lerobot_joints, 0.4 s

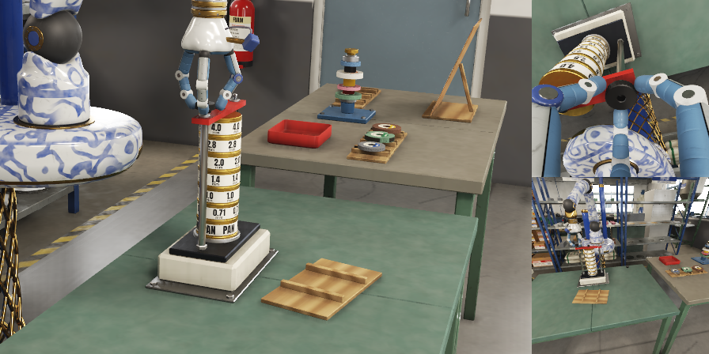R joints 31 12 -8 111 2 58 116, 371 -242 1078, -1 0 -100, -91 -41 1, 36, tips 0 -26 146, 23 13 146, -23 14 147. Torso joints 590. Base. Camera 427 -1748 1384, 3 96 -28, 100 -2 4
{"j1.pos": 30.7, "j2.pos": 11.6, "j3.pos": -7.9, "j4.pos": 111.1, "j5.pos": 1.6, "j6.pos": 57.8, "j7.pos": 116.3, "grip.pos": 26, "thumb_x.pos": 0.0, "thumb_y.pos": -25.8, "thumb_z.pos": 146.1, "index_x.pos": 22.5, "index_y.pos": 12.7, "index_z.pos": 146.5, "middle_x.pos": -22.9, "middle_y.pos": 13.8, "middle_z.pos": 146.6, "t1.pos": 590.3, "forward.pos": 0.0, "left.pos": 0.0, "turn_left.pos": 0.0}

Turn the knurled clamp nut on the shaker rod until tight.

{"j1.pos": 35.5, "j2.pos": 11.4, "j3.pos": -2.4, "j4.pos": 111.3, "j5.pos": 0.1, "j6.pos": 57.4, "j7.pos": 62.9, "grip.pos": 26, "thumb_x.pos": 0.0, "thumb_y.pos": -26.8, "thumb_z.pos": 146.0, "index_x.pos": 22.9, "index_y.pos": 13.2, "index_z.pos": 146.2, "middle_x.pos": -23.6, "middle_y.pos": 13.8, "middle_z.pos": 146.6, "t1.pos": 590.3, "forward.pos": 0.1, "left.pos": 0.0, "turn_left.pos": 0.0}
